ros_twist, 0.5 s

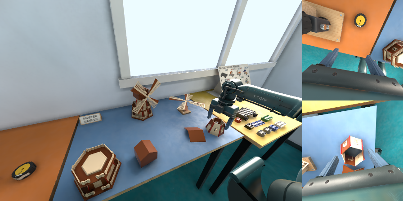R 367 -539 68, -1 0 -100, -100 -7 1, 90. L 384 358 171, 0 -1 -100, 1 -100 1, 84. Base. Camera 113 -35 449, 80 -33 -50, -38 -92 0

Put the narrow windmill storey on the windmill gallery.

right_twist: {linear: {x: -0.001, y: 0.000, z: -0.050}, angular: {x: 0.00, y: 0.00, z: 0.00}}
right_gripper: {position: 0.090}
left_twist: {linear: {x: 0.000, y: 0.000, z: 0.000}, angular: {x: 0.00, y: 0.00, z: 0.00}}
left_gripper: {position: 0.084}
cmd_vel: {linear: {x: 0.000, y: 0.000}, angular: {z: 0.000}}
